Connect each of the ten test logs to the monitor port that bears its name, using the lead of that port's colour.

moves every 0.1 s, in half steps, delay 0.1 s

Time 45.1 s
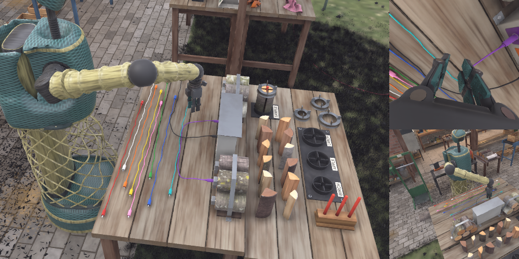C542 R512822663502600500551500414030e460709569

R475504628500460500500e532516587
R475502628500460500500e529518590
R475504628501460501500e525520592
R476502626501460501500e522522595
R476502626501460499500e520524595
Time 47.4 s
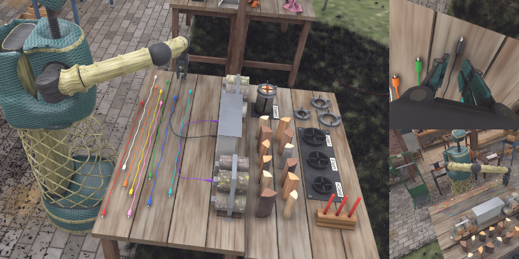C542 R493834749500600500600500490030e468732640

hold
hold
R500512500500498500490
R501526499500496500500
R501530499500496500500e506524500
R500526500
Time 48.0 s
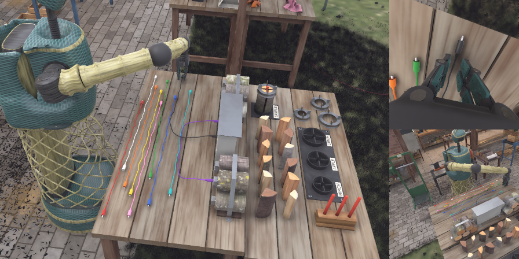C542 R493837749500600500600500492020e469735640

R497518500
R497512500
R499506501
R500504500
R500504500500498500480
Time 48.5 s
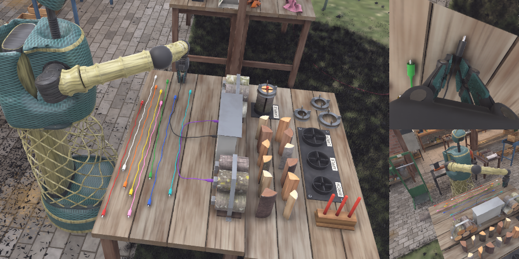C542 R493841749500600500600500492020e469736640

hold
hold
hold
hold
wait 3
R500482500500502500500
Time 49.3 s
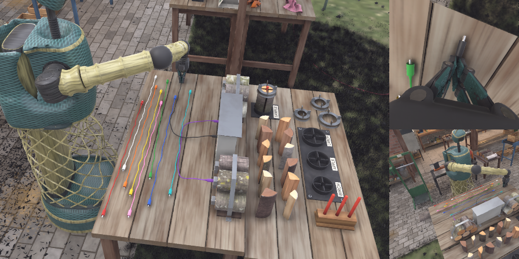C542 R493841749500600500600500493005e469736640

R500458497500504500500
R501426490500508500500e495456479
R502406477500514500500e495446463
R505408446500520500500e495434439
R505422416499524501500e497436417
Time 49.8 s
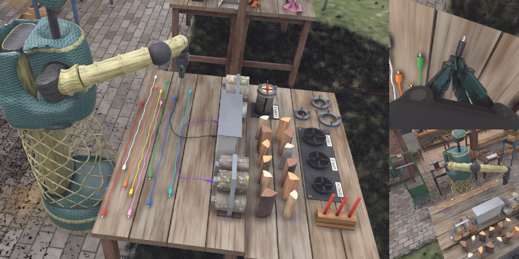C542 R493825745501600501599499485005e468723632

R508448389500526503500e497446398
R510472375500528503500e495454388
R511488368499528501500e492464386
R511494368499528501500e488468387
R509498366499530501500e484474389
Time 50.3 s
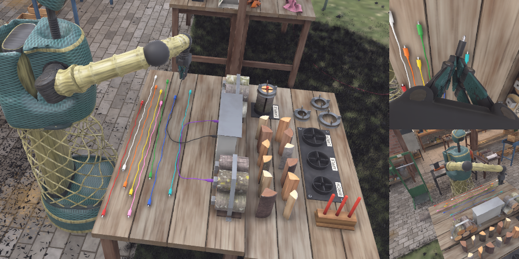C542 R497814714501600501592499461005e467711602

R509496366499530501500e479478388
R511496365499528501500e474480391
R511496368499528501500e470482393
R510498369499528501500e466484397
R510498369497528500500e462486399
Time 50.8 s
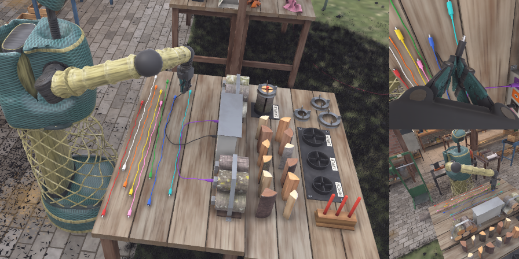C542 R500813678501600501578500438005e460706572

R510496369497528500500e458490400
R511496368499528501500e455494403
R511496368499528501500e451496405
R510496369499528501500e447498407
R510496369499528501500e445502411
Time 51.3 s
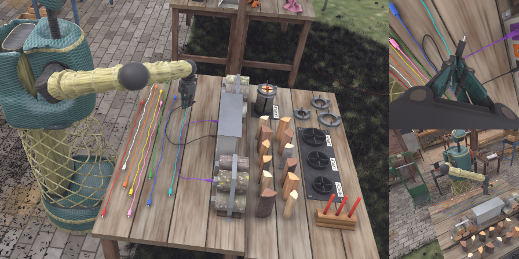C542 R504812643500600501559500419005e447704545

R510496369499528499500e443504414
R511496370499528499500e442506418
R511494370499528501500e440510423
R511494370499528501500e441514428
R510496369497528500500e440514433
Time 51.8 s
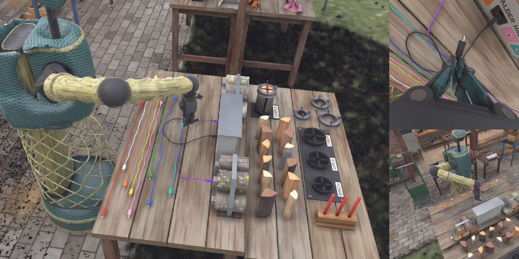C542 R507811607500600501536501407005e431707522

R510496372497528500500e440514438
R510496372497528500500e443518444
R514500370497528500500e447520448
R516510374500528500500e455524454
R520532384500528500500e471528466
